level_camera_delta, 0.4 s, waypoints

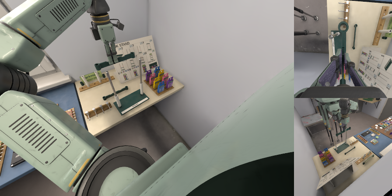R -170 253 451, -1 100 0, -59 -1 81, 5. Base. Camera 591, 0 77 63, 100 0 0

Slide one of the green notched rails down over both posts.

R538491485499498500495 B501500500
